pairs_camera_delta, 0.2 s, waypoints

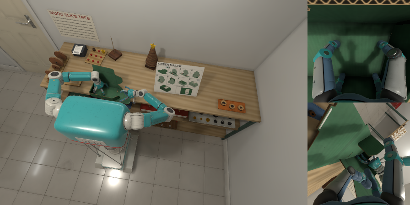R -282 -80 1495, -88 0 47, -41 -50 -76, 0, tips 0 24 85, 76 0 122, 0 28 123, -76 0 122. L -503 -124 1555, -4 44 90, -85 45 -26, 110, tips 0 62 123, 62 0 124, 0 -62 123, -62 0 123. Base. Camera 2176, 5 -44 -90

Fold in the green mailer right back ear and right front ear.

R: position x=-24 y=-3 z=+13 rotation rx=-0.1 ry=-0.2 rz=-0.1 thumb thumb_x=+0 thumb_y=+0 thumb_z=+0 index index_x=+0 index_y=+0 index_z=+0 middle middle_x=+0 middle_y=+1 middle_z=+0 ring ring_x=+0 ring_y=+0 ring_z=+0 | L: position x=-1 y=+8 z=+14 rotation rx=+0.0 ry=+0.0 rz=-0.1 grip=-3 thumb thumb_x=+0 thumb_y=-3 thumb_z=+1 index index_x=-1 index_y=+0 index_z=+0 middle middle_x=+0 middle_y=+0 middle_z=+0 ring ring_x=+3 ring_y=+0 ring_z=+1
